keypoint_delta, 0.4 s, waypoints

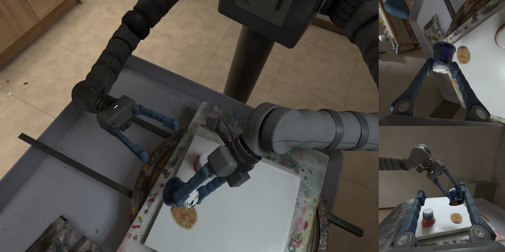R -58 511 218, 80 -17 -57, -59 -17 -79, 96. L 17 555 94, -60 71 -37, 70 69 19, 49. Camera 887, 3 90 44, 100 -3 0

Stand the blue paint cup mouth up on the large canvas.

R513517493491445508491477504 L528481505450483549480482523
